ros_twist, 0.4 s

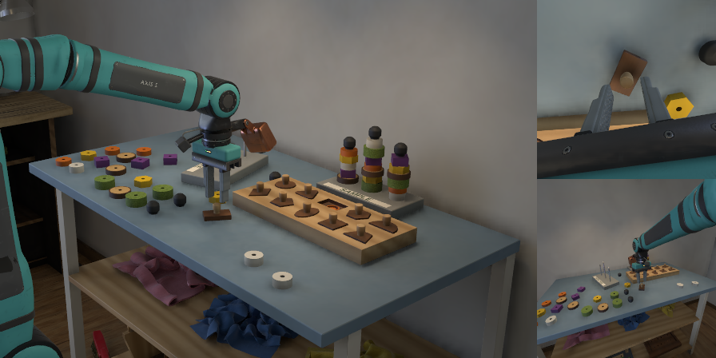R 515 184 877, 0 -1 -100, -50 87 -1, 36. Camera 119 -1397 1512, 29 89 -34, 95 -31 1

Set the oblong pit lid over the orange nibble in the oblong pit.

twist: {linear: {x: -0.002, y: -0.001, z: -0.055}, angular: {x: 0.01, y: 0.00, z: 0.00}}
gripper: {position: 0.036}
